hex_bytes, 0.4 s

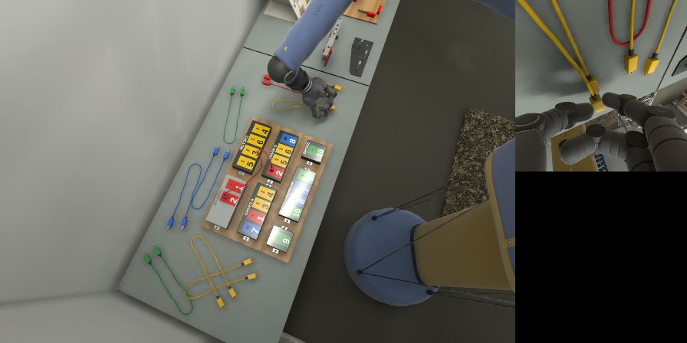R 242 1104 650, 63 77 0, 50 -41 76, 0, tips 0 -21 165, 15 10 175, -15 -26 118. Base. Camera 2005, -5 95 32, 100 5 0

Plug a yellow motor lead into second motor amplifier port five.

7F9802800800800800FFF8008008008008008008008008008017FF7FD
